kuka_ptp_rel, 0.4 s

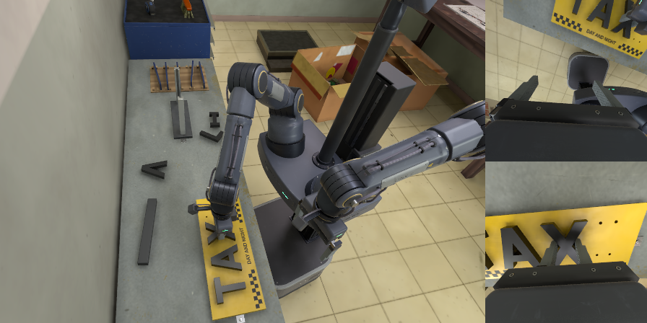R joints -34 61 0 85 -23 48 67, 449 83 27, 0 0 -100, -25 -97 0, 35. L joints -11 -10 -12 120 -23 72 8, 296 289 240, 0 0 -100, 0 -100 0, 110. Torso joints 502. Base. Camera 680 485 919, -37 -54 -75, -88 46 11

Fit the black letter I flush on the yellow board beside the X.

R: PTP_REL {A1 -0.03, A2 -0.04, A3 -0.03, A4 0.10, A5 -0.01, A6 -0.07, A7 0.04}
R: GRIP(49.7)
L: PTP_REL {A1 0.00, A2 -0.09, A3 0.01, A4 0.10, A5 -0.02, A6 -0.03, A7 0.02}
